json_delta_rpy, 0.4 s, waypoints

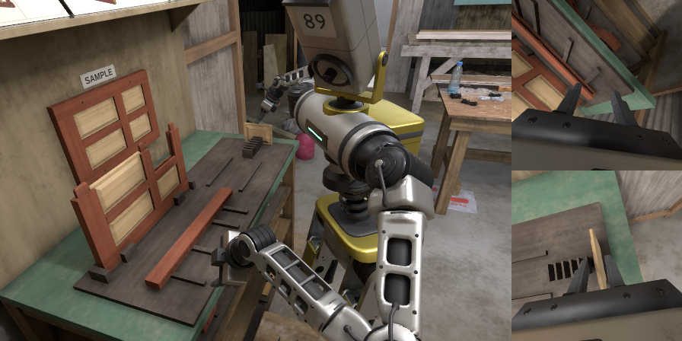R 45 -751 964, 43 -31 -85, -58 -82 0, 30. L 393 77 941, 38 -51 -77, 24 86 -45, 54. Base. Camera 423 644 1548, -21 -83 -51, -96 27 -5

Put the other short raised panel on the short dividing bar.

{"right": {"position": {"x": 25.4, "y": -16.6, "z": -50.6}, "rotation": {"roll": 0.1, "pitch": -0.1, "yaw": -0.4}}, "left": {"position": {"x": 0.0, "y": 0.1, "z": 0.0}}, "base": {"forward": -0.2, "left": -0.1, "turn_left": 0.0}}
